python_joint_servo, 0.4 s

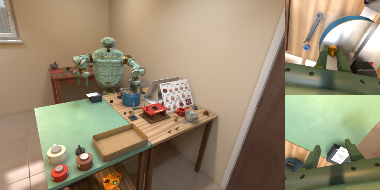R joints 110 17 -96 41 -120 117 5, 658 -218 252, 0 0 -100, -35 -94 0, 62. L joints 80 30 -54 68 114 -135 -158, 612 273 164, 0 1 -100, -83 -55 -1, 22. Torso joints 282. Base. Camera 2146 56 782, -90 18 -39, 17 98 6
right.servo_j([1.916, 0.301, -1.682, 0.710, -2.094, 2.039, 0.087])
right.gripper.move(0.062)
left.servo_j([1.405, 0.531, -0.942, 1.181, 1.988, -2.364, -2.752])
left.gripper.move(0.022)
torso.move(0.282)
base.move(0.000, 0.000, 0.000)

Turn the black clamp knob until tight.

right.servo_j([1.916, 0.300, -1.683, 0.709, -2.094, 2.038, 0.086])
left.servo_j([1.406, 0.528, -0.942, 1.176, 1.989, -2.365, -2.753])
left.gripper.move(0.037)
